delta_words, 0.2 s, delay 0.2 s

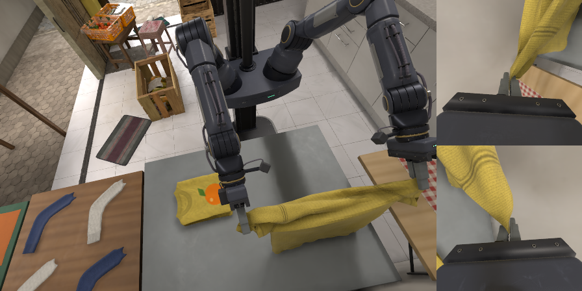R -10 575 93, 17 58 -80, 12 -82 -56, 3. L 446 574 189, 17 58 -80, -12 82 57, 2. Base. Camera 911, -12 85 52, 99 14 0

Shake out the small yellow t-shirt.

R left 13 down 62 away 60 tipaway 4 tipleft 1 close 3 L left 13 down 61 away 61 tipaway 4 tipleft 1 close 2 B500500500
